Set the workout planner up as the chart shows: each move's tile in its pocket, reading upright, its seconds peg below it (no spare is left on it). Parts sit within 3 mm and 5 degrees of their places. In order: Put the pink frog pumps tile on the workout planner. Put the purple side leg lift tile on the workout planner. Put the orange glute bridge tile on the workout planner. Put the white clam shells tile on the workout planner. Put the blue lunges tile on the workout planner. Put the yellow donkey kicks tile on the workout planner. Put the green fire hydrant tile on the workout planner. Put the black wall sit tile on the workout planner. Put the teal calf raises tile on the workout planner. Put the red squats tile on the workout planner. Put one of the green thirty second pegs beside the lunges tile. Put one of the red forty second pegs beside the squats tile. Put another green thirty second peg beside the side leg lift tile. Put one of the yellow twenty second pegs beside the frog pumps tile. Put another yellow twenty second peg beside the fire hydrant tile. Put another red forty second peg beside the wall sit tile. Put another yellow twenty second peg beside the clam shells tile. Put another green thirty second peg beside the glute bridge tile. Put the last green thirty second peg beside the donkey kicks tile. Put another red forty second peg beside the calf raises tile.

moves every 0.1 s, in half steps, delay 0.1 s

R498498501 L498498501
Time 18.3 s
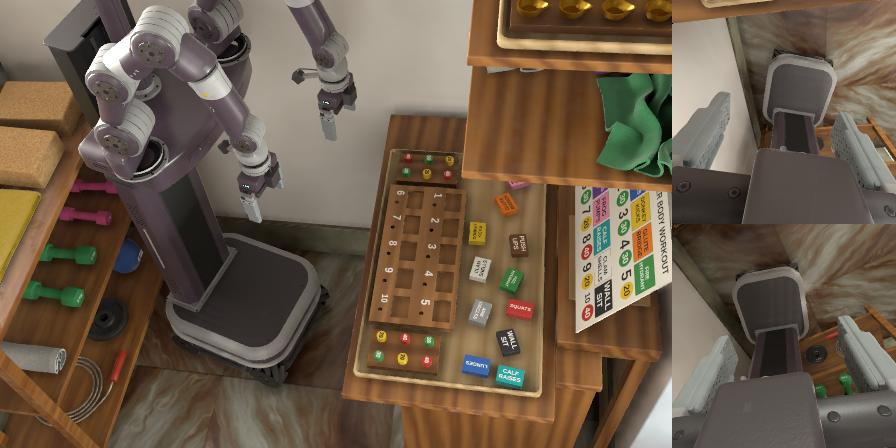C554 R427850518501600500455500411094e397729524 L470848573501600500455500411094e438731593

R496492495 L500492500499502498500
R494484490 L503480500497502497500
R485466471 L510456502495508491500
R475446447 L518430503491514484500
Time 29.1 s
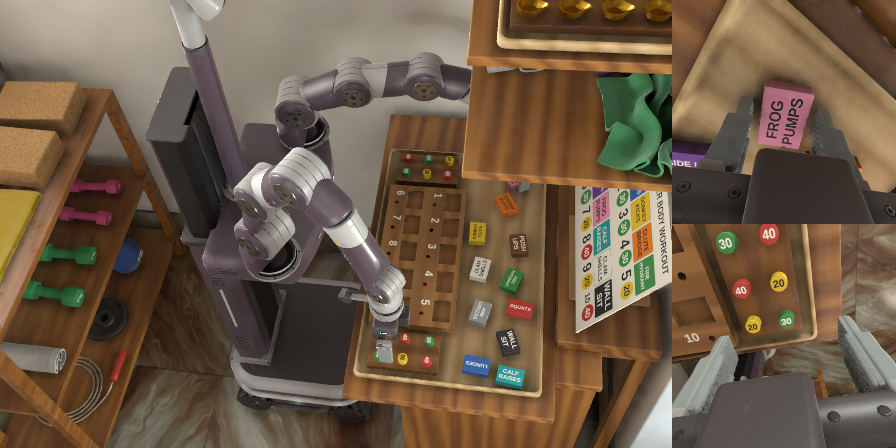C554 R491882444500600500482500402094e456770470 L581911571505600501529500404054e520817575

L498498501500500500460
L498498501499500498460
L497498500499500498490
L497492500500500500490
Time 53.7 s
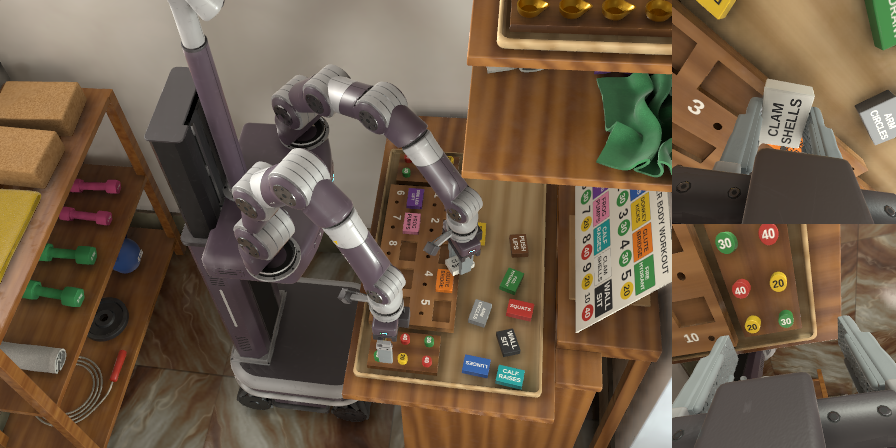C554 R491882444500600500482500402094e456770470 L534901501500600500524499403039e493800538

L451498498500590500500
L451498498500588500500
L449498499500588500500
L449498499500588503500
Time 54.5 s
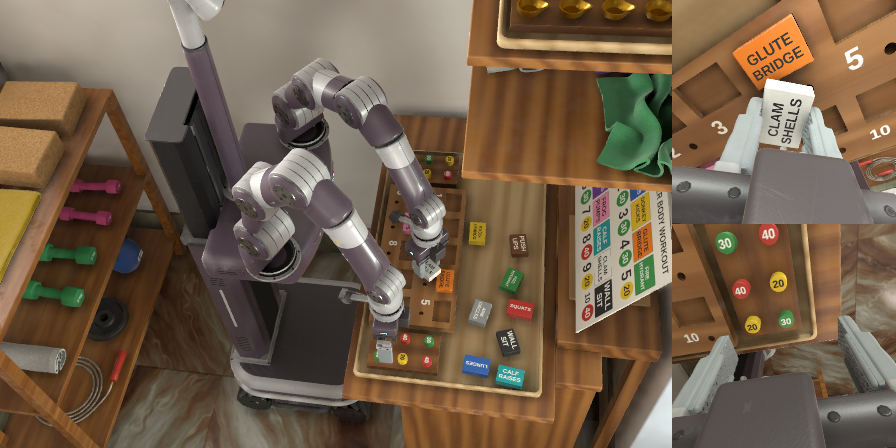C554 R491882444500600500482500402094e456771470 L514901499500600500414500450039e483793536

L451498498498588501500
L453502498500584500500
L462508499500568500500
L473516500498550501500
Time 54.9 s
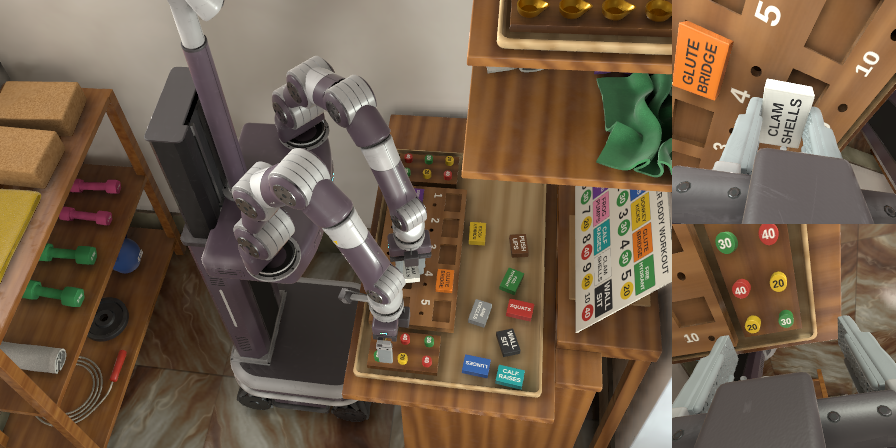C554 R491882444500600500482500402094e456771470 L505901498500600500400500506039e478791535

L484516503498526501500
L494512502500510500500
hold
L498500501
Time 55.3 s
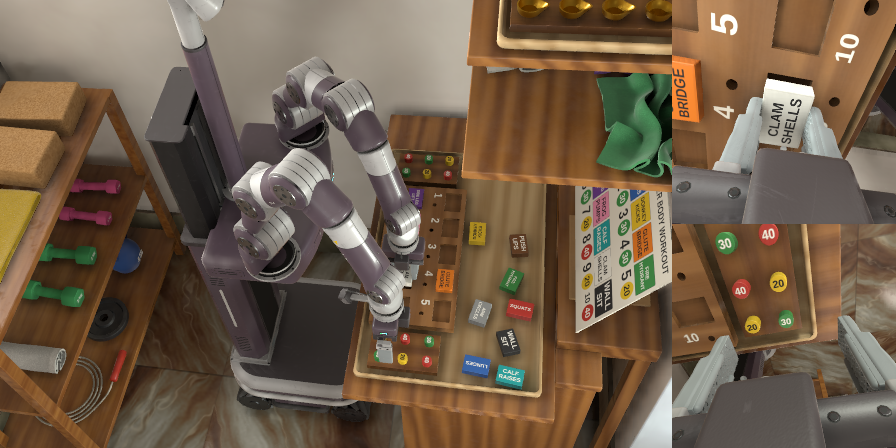C554 R491882444500600500482500402094e456771470 L503904498500600500402500518039e478793534

hold
hold
L498500501
L499504498
L499508498
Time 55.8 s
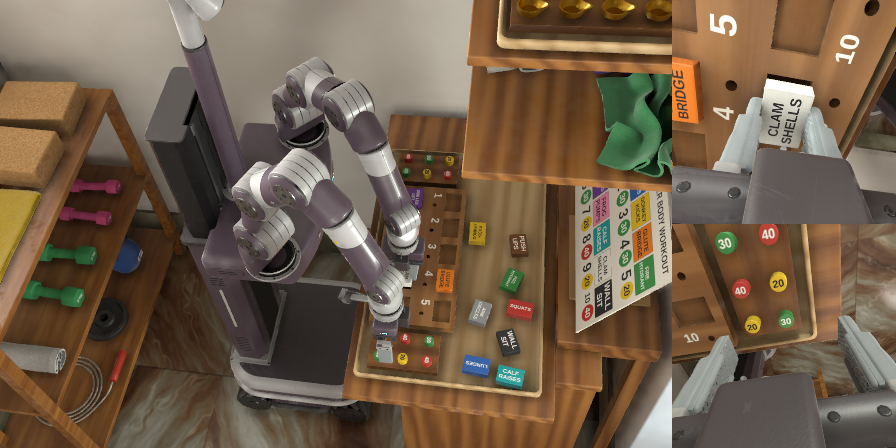C554 R491882444500600500482500402094e456771470 L503905498500600500402500518039e478793533

L497510500
L497512503
L498512501
hold
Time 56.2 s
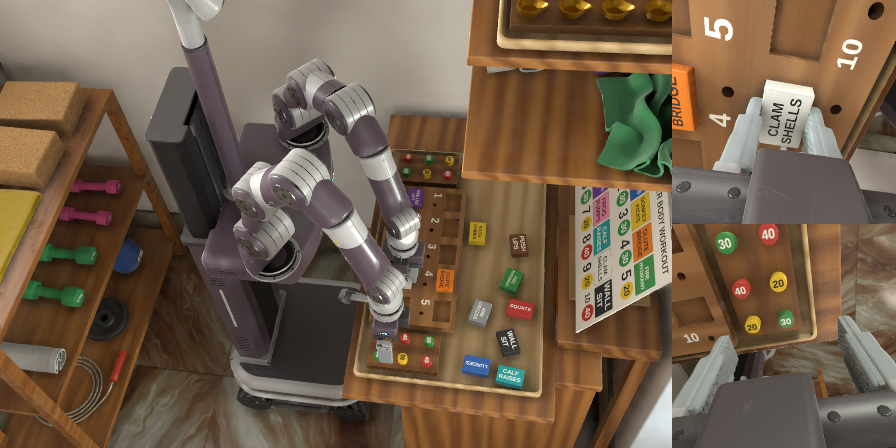C554 R491882444500600500482500402094e456771470 L502908498500600500402500518039e478795532

hold
L500500503
hold
R498498501500500500460 L498500501500500500510
L498500501500500500508
hold
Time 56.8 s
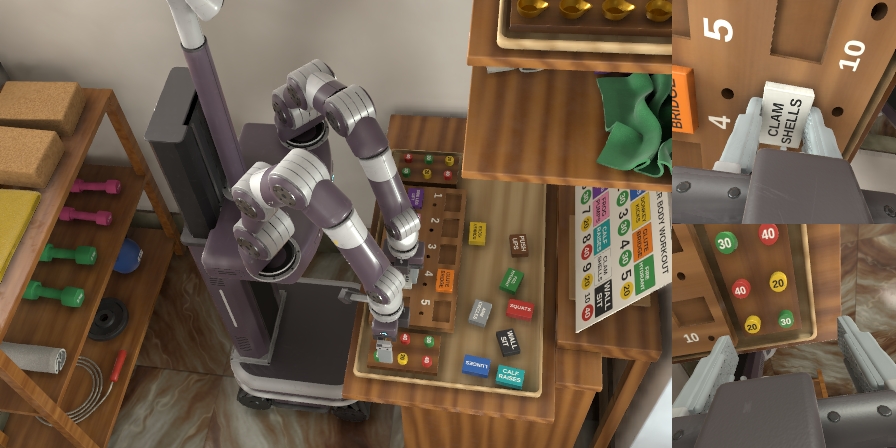C554 R491882444500600500482500402065e456771470 L503908498500600500402500518049e478795532

hold
L500496503
R504502502 L498488504
R516508500 L498476504500498500500
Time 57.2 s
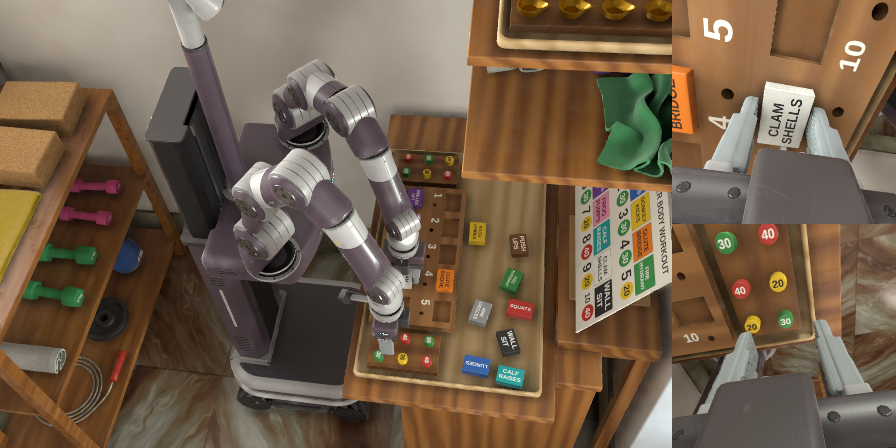C554 R491882444500600500482500402054e456771470 L503907498500600500402500518047e478794533

R538520498500502500500 L499452511500494500500
R561530494500504500500 L501436526500488500500
R578534493500506500500 L505444554500474500500
R587534490499506498500 L506464583500460500500
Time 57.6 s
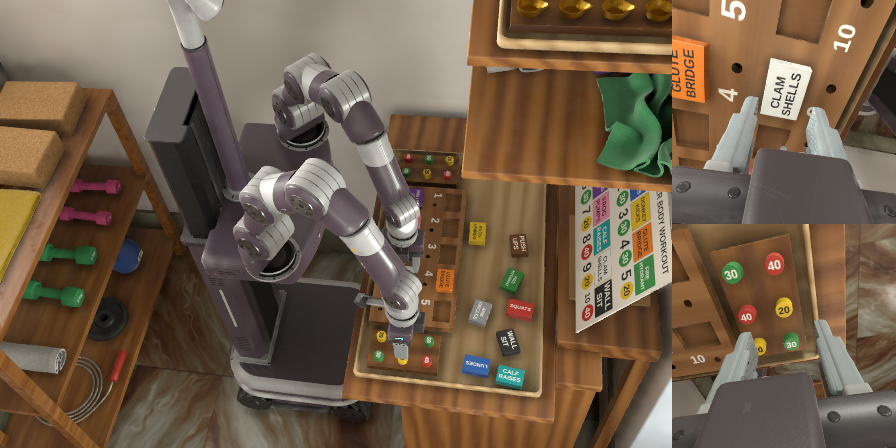C554 R503888442499600501480501402054e466777466 L503897503500600500400500508047e476786539

R591536489499506498500e537530491 L507482603500452500500e505458554
R591536489499506498500 L507492611501448502500
R591538489499506498500 L508498613503446500500
R593538488499506498500 L509500614503446500500
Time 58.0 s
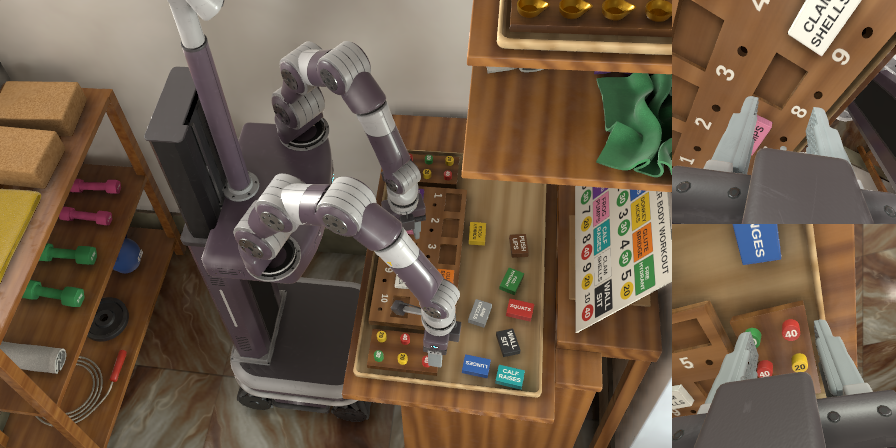C554 R522896440499600500475500403054e479789463 L505894525500600499404500472047e477778551

R584534490500506497500 L508500613503446500500
R574532491 L508500613503446500500
R551524495499504498500 L506500614502446499500
R530514498 L508498615502446499500
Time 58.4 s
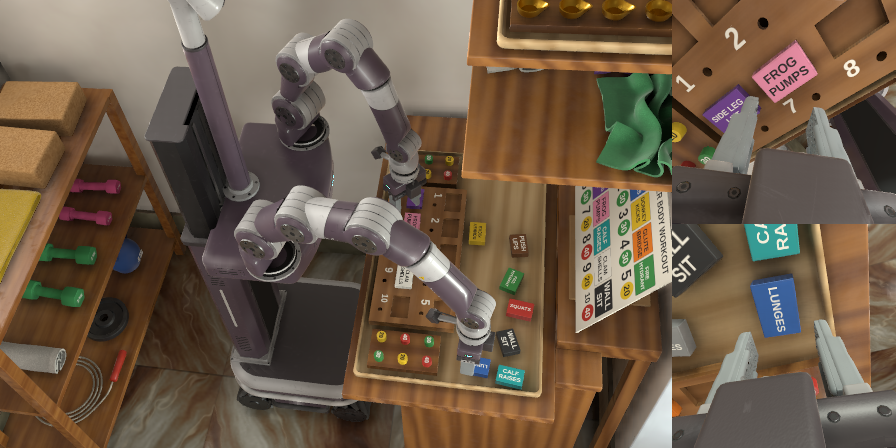C554 R537903438499600501472500404054e489802461 L506895547500600499421499439047e479775564

R511504501 L508498615503446500500
L508500613503444500500
R500498500 L509500614503444500500
L510500611503446500500
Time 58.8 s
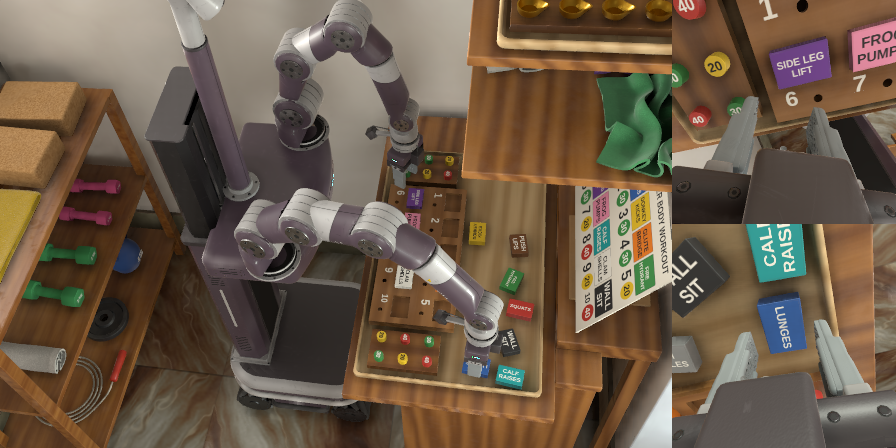C554 R538904438499600500472500404054e490803461 L508894570500600499451499413047e480773576

L509500604503450500500
L505500594503456500500
L503498567503470500500
L502498538502482499500
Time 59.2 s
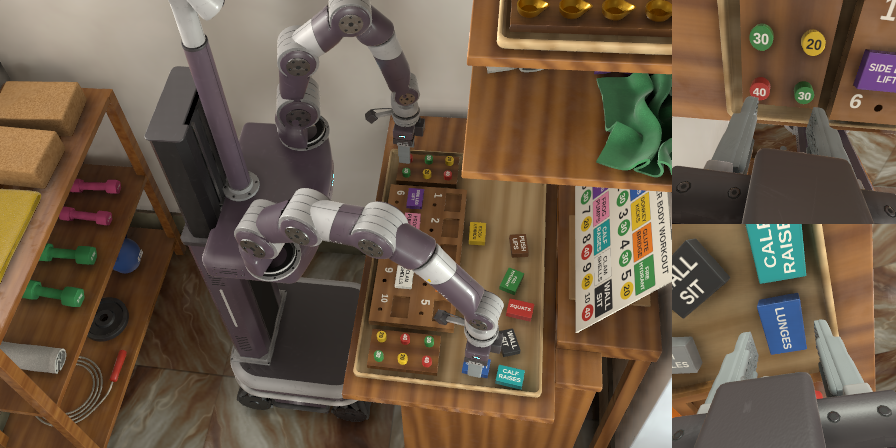C554 R538904438499600500472500404054e490803461 L509895589500600499479499402047e481773587

L500500516502492499500
hold
hold
hold
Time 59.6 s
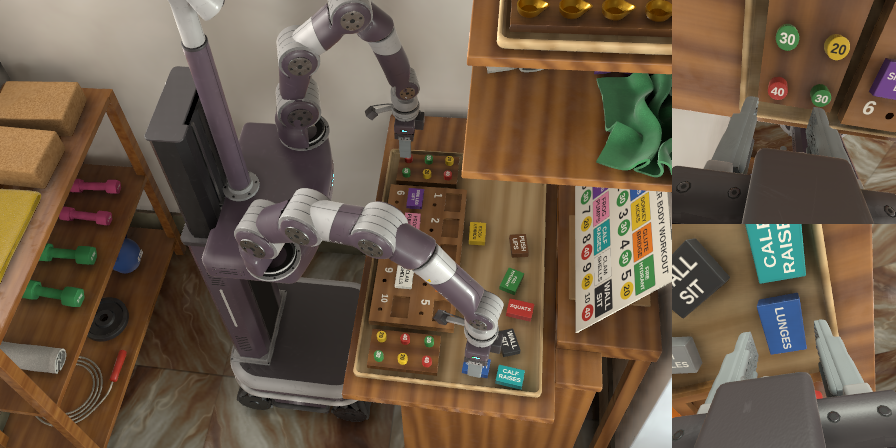C554 R538904438499600500472500404054e490803461 L509895591500600500482500402047e481774588

hold
hold
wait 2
R498504501
R498512501
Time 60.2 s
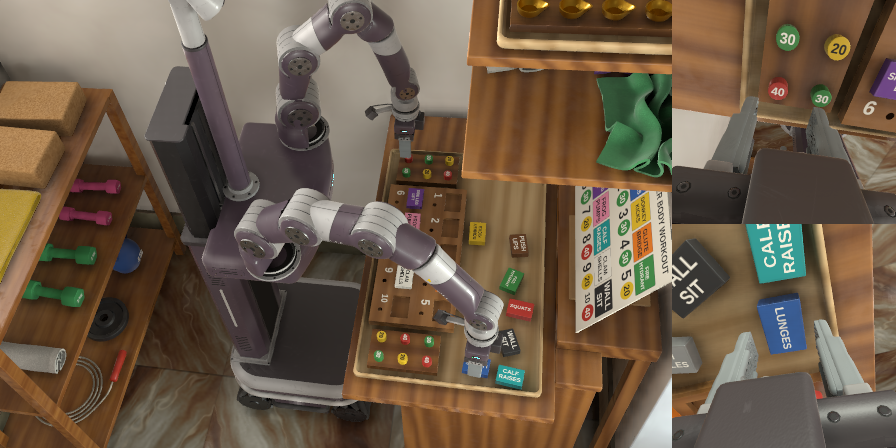C554 R538904438499600500472500404054e490803461 L509895591500600500482500402047e481774588

R498520501
R498526501
R498524501
R497518500
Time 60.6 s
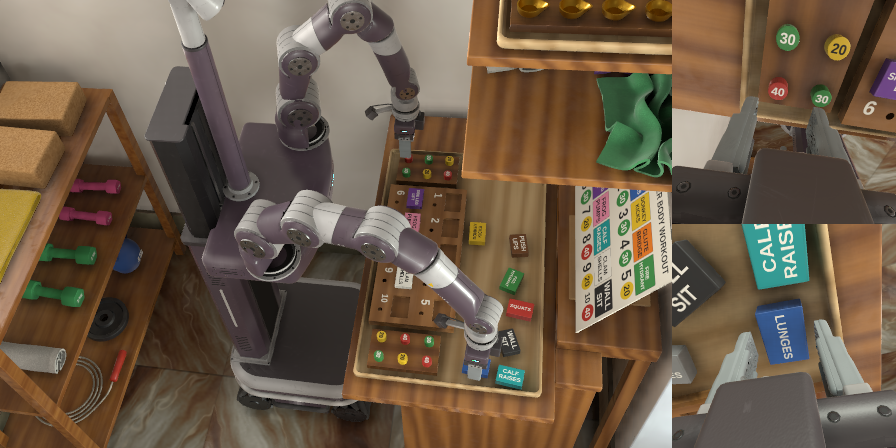C554 R538909438499600500472500404054e491807461 L509895591500600500482500402047e481774588

L497498500
hold
R498498501
hold
R498498501499500498460
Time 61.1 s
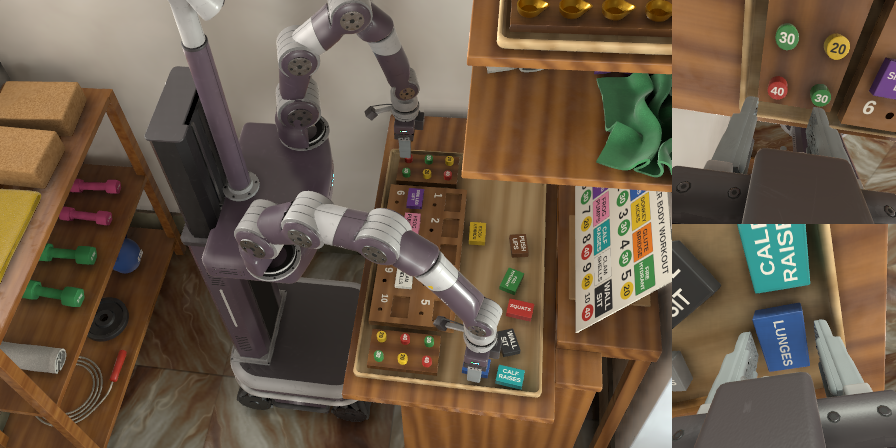C554 R538911438499600500472500404054e491808460 L509895590500600500482500402047e481773588

R498498501499500498460
R498498501500500500460
hold
R500496500
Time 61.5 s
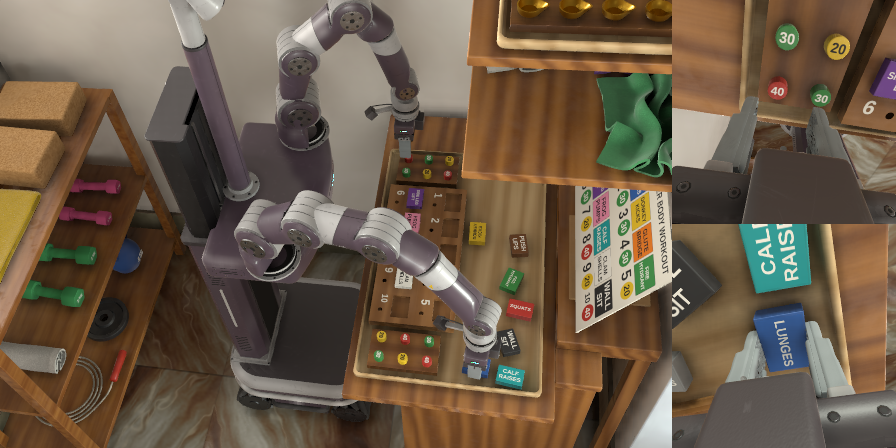C554 R538911438500600500472500404039e491807461 L509895590500600500482500402047e481773588

R498486501
R498474501
R498458504500498500500
R496450514500492500500
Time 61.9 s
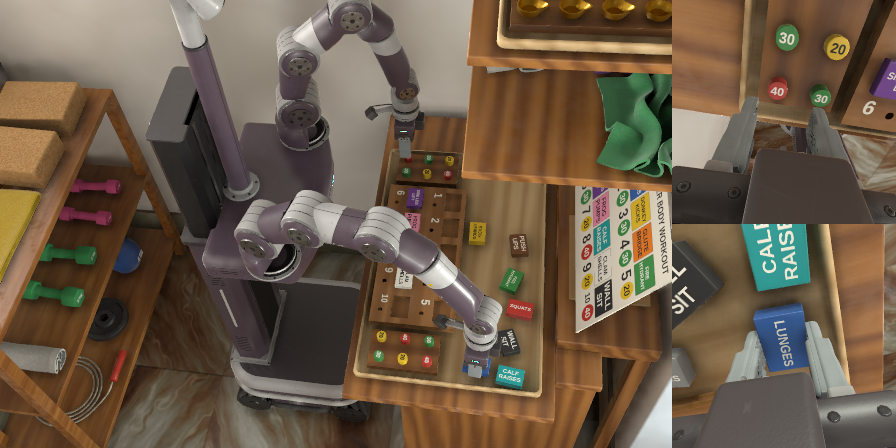C554 R538907438500600500472500404039e490804461 L509895590500600500482500402047e481773588

R496458538500480500500
R496478565500468500500
R494492587500456500500
R493498604503448500500
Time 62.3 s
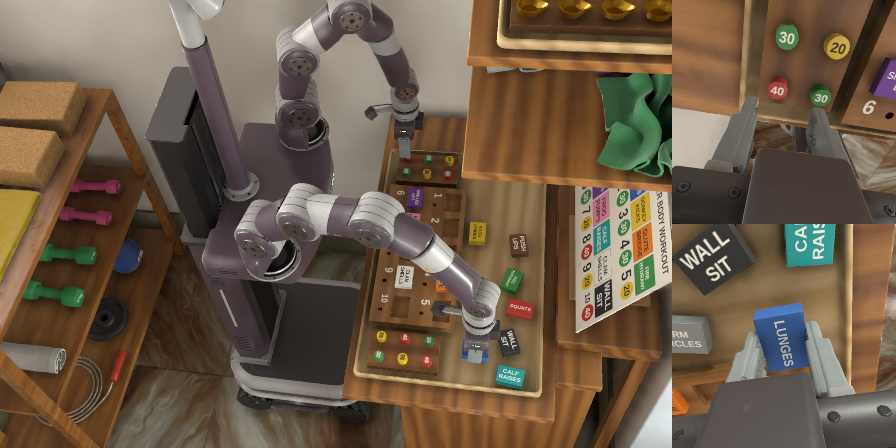C554 R538901447500600499488499401039e489797469 L509895590500600500482500402047e481773588

R493498610503444500500
R491498609503444500500
R493498610500442500500
R493498610500444500500
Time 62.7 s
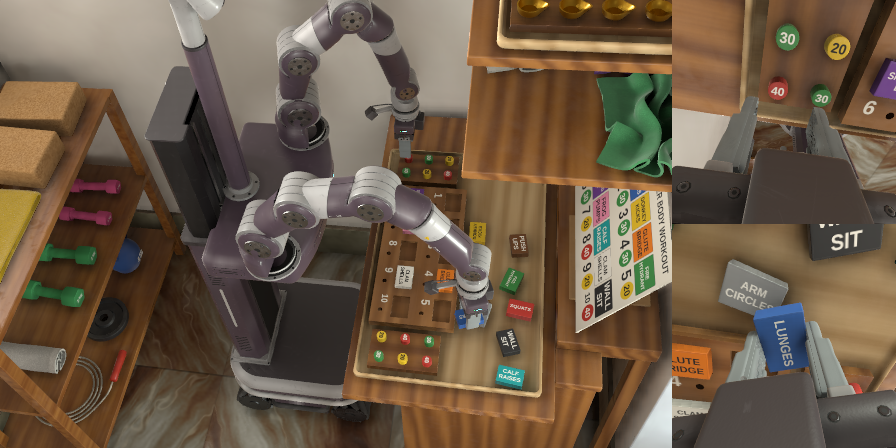C554 R536901470500600500528500404039e489793481 L509895591500600500482500402047e481773588

R494498612503444500500
R493500610503444500500
R494498609503444500500
R493498610503442500500e503496561 Le499500498
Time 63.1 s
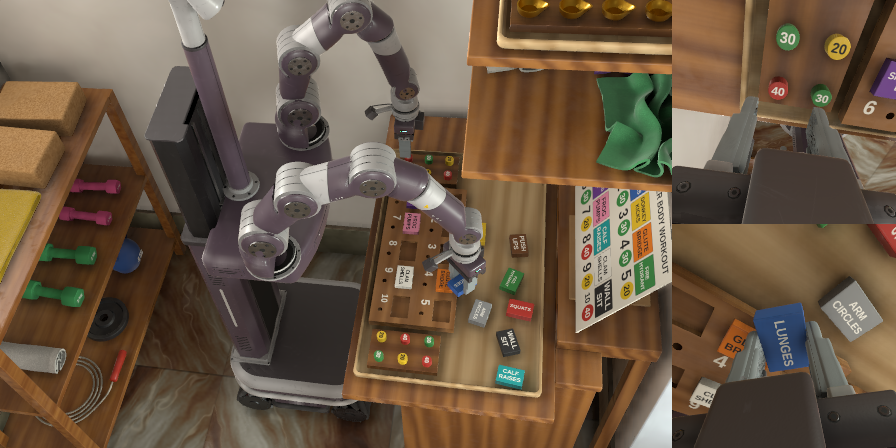C554 R535901493500600499563500423039e488792494 L509895591500600500482500402047e481773588

R493498610502442499500
R493500610500444500500
R493500607501446502500
R493502604503446500500
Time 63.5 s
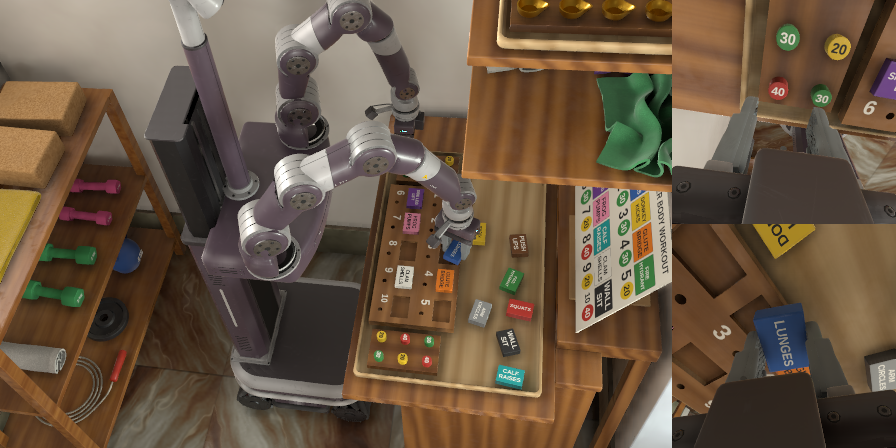C554 R534901516500600499589500454039e488793507 L509895591500600500482500402047e481774588

R496508583503456500500
R496516559502468499500
R498516531502482499500
R498514513
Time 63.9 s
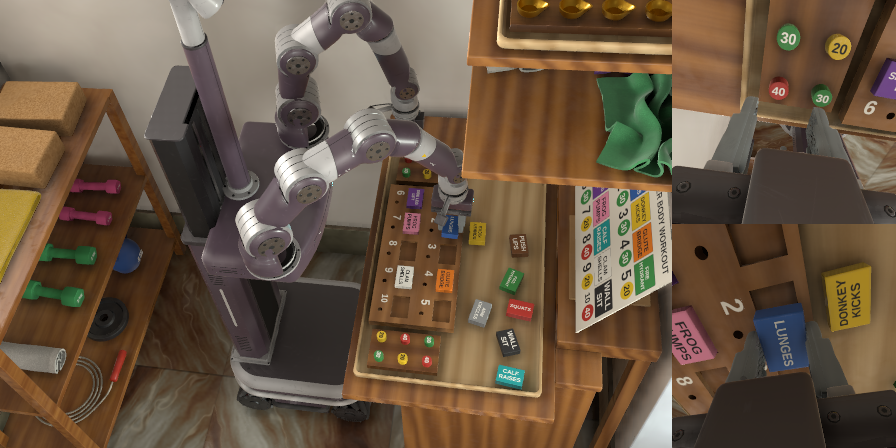C554 R533903531500600499598500481039e488796515 L509895591500600500482500402047e481774588

hold
hold
hold
hold
hold
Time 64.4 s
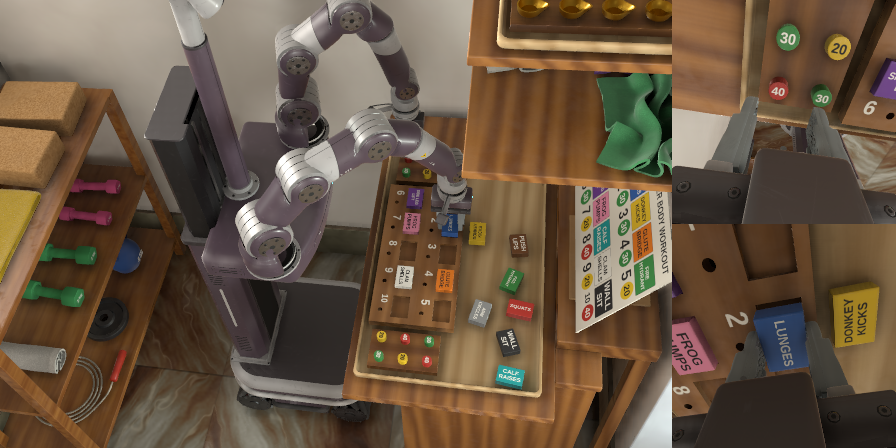C554 R533904532500600500598500482039e488797515 L509895591500600500482500402047e481774588

R499498496
hold
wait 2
R497500503
R498502504
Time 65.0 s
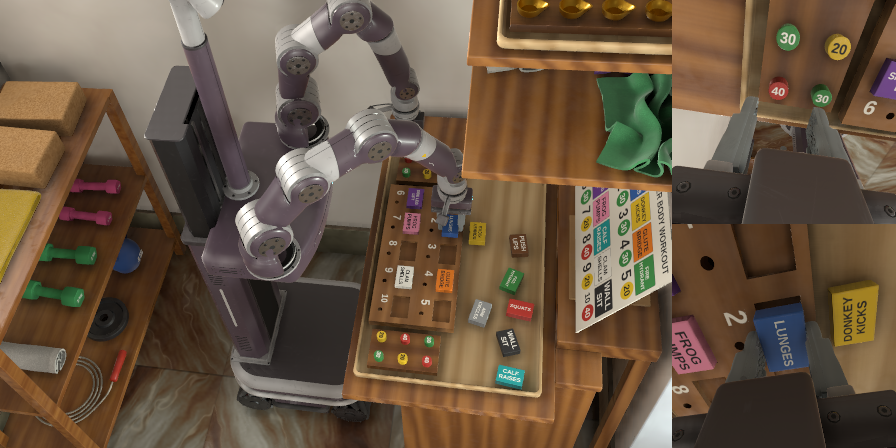C554 R533904532500600500598500482039e488797515 L509895591500600500482500402047e481774588

R498506504
R498508501
R497510500
R499510498
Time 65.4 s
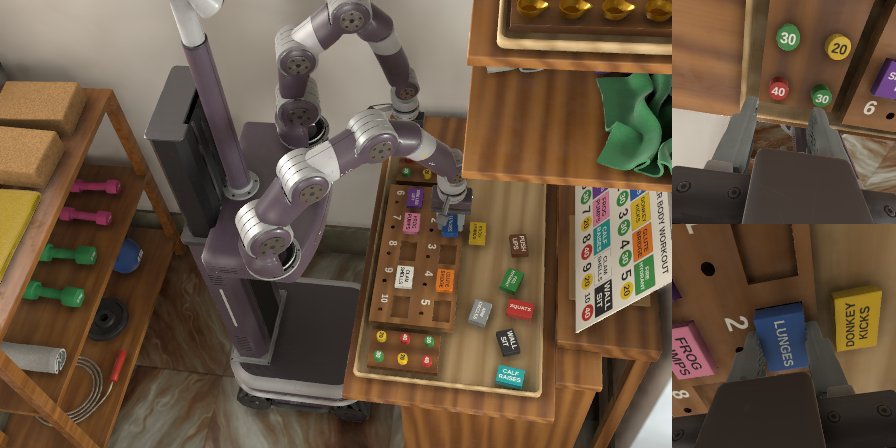C554 R533906533500600500598500482039e489798516 L509895591500600500482500402047e481774588

R499506498
hold
hold
R497500500500500500510
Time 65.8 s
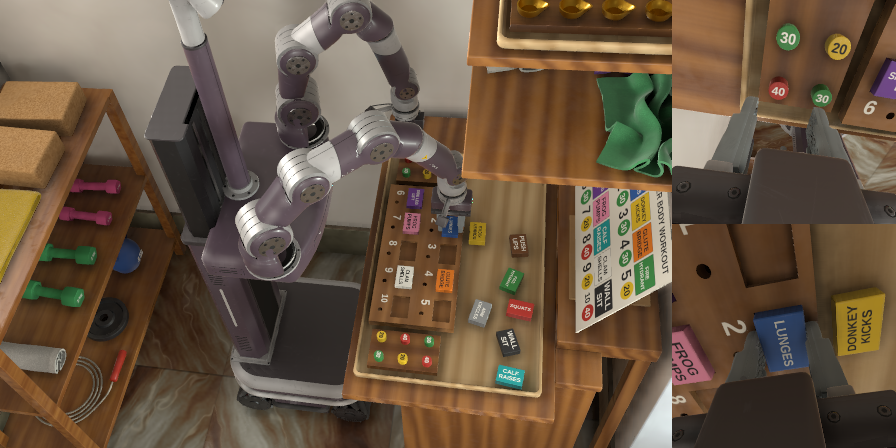C554 R533907533500600500598500482039e489799516 L509895591500600500482500402047e481774588

R497500500501500502508
hold
hold
R497494497
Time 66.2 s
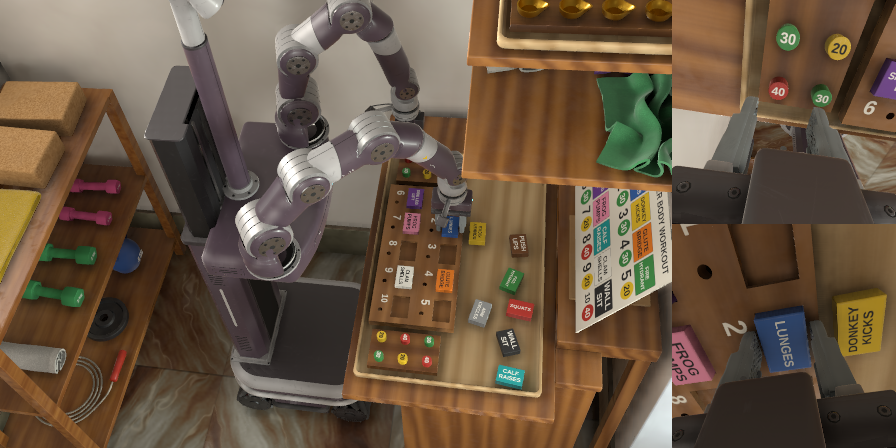C554 R533908533500600500598500482047e489799516 L509895591500600500482500402047e481774588

R497488497
R502480499
R507472496
R523474493
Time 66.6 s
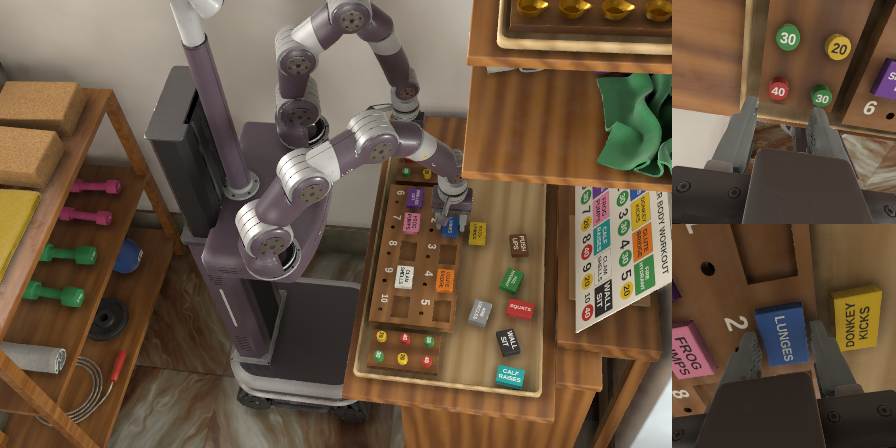C554 R534904532500600500598500482047e488797515 L509895591500600500482500402047e481774588

R542486487
R556498485
R565502483499498498500
R553502485
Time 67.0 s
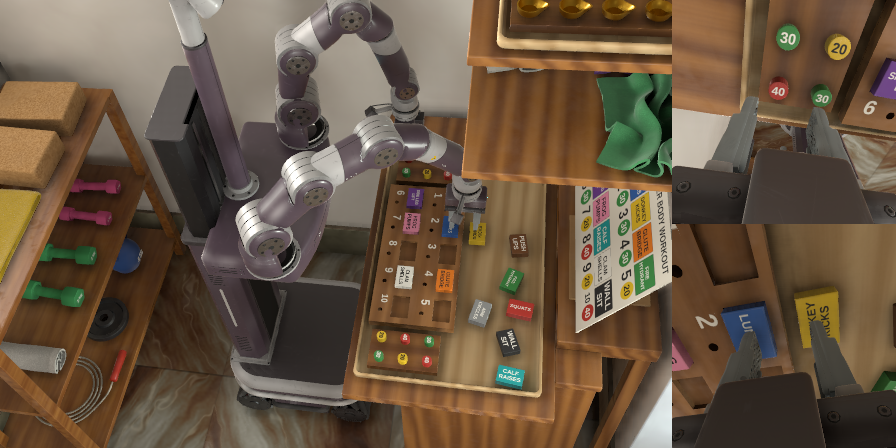C554 R545903530499600500598501483047e493802513 L509895591500600500482500402047e481774588

R532502491
R514500495
R506498498502500499500
hold
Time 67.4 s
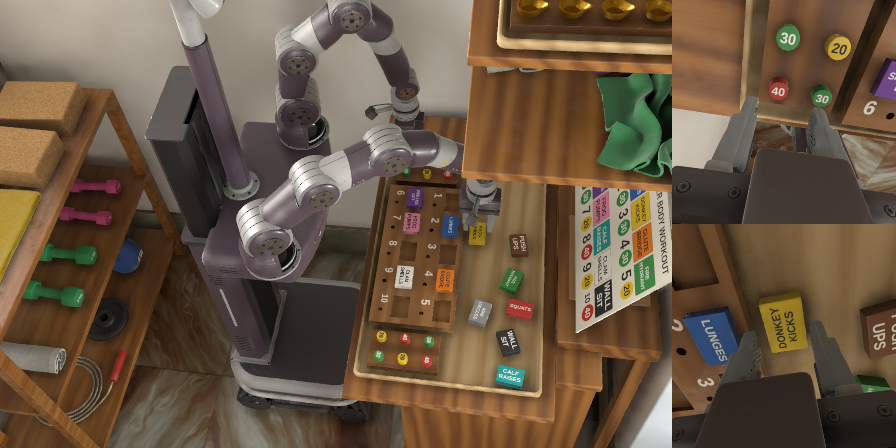C554 R550903529500600500599500483047e496806512 L509895591500600500482500402047e481774588

hold
hold
R499504498500500500503
R500512500
R502524499
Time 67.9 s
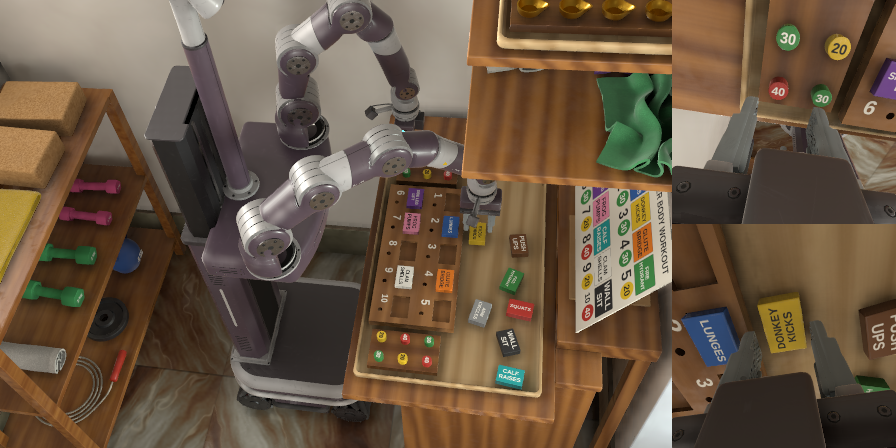C554 R550904529500600500599500483050e496807512 L509895591500600500482500402047e481774588

R502530499
R499528498
R497518500
R496508498
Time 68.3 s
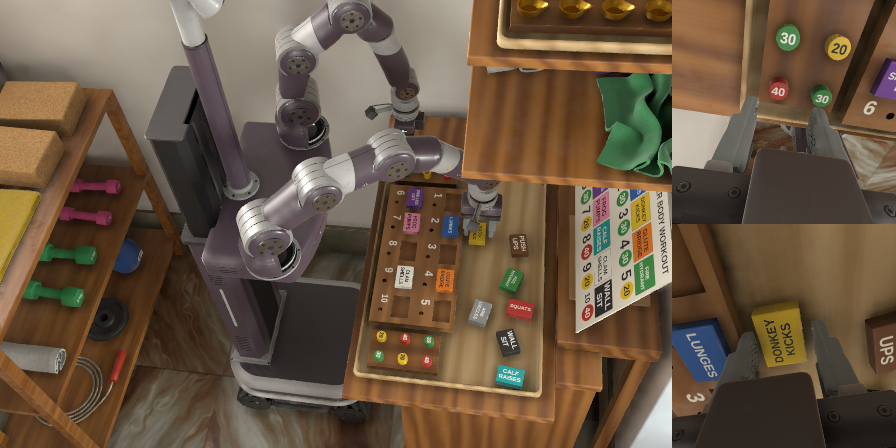C554 R550910529499600500599501483050e497811513 L509895591500600500482500402047e481774588

hold
R499498498
hold
R499498498500498500460
R499498498500498500460
